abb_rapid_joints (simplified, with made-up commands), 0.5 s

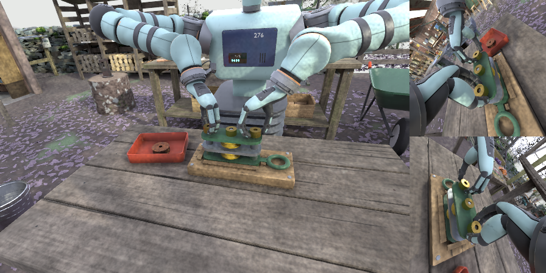R joints 100 61 -89 123 79 -59 72, 465 -61 122, 0 -2 -100, 76 65 -1, 28, tips 13 20 104, 19 60 105, 3 61 105. L joints 96 62 -85 114 103 -48 18, 468 60 121, 0 1 -100, -37 93 1, 28, tips 13 -20 104, 18 -61 105, 3 -61 105. Torso joints 210. Base. Camera 932 80 377, -82 -27 -50, -28 96 -7
T_ROB_R: MoveAbsJ [100.4,60.8,-89.1,123.0,78.5,-58.7,71.9], v10, fine, tool0;
T_ROB_R: g_MoveTo 27.9;
T_ROB_R: Set_thumb [12.8,19.8,104.0];
T_ROB_R: Set_index [18.8,59.9,104.8];
T_ROB_R: Set_middle [3.4,60.6,104.6];
T_ROB_L: MoveAbsJ [95.8,61.8,-85.0,114.3,102.8,-47.9,18.2], v10, fine, tool0;
T_ROB_L: g_MoveTo 28.3;
T_ROB_L: Set_thumb [12.8,-20.0,104.2];
T_ROB_L: Set_index [18.2,-61.1,105.2];
T_ROB_L: Set_middle [3.1,-60.6,105.2];
Set_torso [210.2];
Set_base [0.0,0.0,0.0];

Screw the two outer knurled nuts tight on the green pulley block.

T_ROB_R: MoveAbsJ [90.6,57.6,-77.6,102.4,133.7,-62.8,-26.4], v200, fine, tool0;
T_ROB_R: g_MoveTo 26.2;
T_ROB_R: Set_thumb [12.6,21.6,103.9];
T_ROB_R: Set_index [17.8,59.5,104.8];
T_ROB_R: Set_middle [3.4,60.8,105.7];
T_ROB_L: MoveAbsJ [106.3,52.4,-93.3,124.4,79.6,-83.9,121.1], v100, fine, tool0;
T_ROB_L: g_MoveTo 26.1;
T_ROB_L: Set_thumb [12.7,-21.7,104.2];
T_ROB_L: Set_index [18.1,-59.5,105.2];
Set_base [0.1,0.1,0.0];
